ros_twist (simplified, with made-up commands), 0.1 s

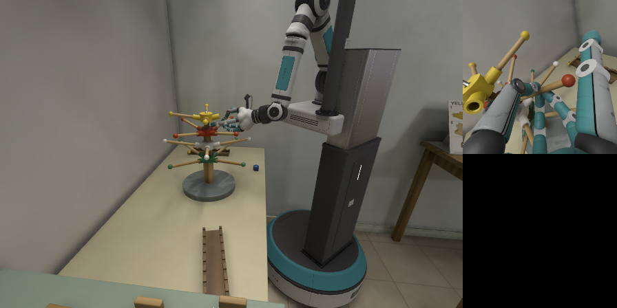R 264 465 290, 84 44 -30, -20 -26 -94, 7, tips 0 -12 146, 99 -32 141, 7 9 146, -7 9 145, -89 -29 145. Base. Camera -560 1008 576, 75 -52 -41, -57 -82 0

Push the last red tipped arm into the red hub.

twist: {linear: {x: 0.000, y: 0.000, z: 0.000}, angular: {x: 0.00, y: 0.00, z: 0.00}}
gripper: {position: 0.006}
thumb: {thumb_x: 0.000, thumb_y: -0.023, thumb_z: 0.001}
index: {index_x: 0.000, index_y: 0.000, index_z: 0.000}
middle: {middle_x: 0.000, middle_y: 0.021, middle_z: 0.001}
ring: {ring_x: -0.001, ring_y: 0.021, ring_z: 0.000}
little: {little_x: 0.000, little_y: 0.000, little_z: 0.000}
cmd_vel: {linear: {x: 0.000, y: 0.000}, angular: {z: 0.00}}
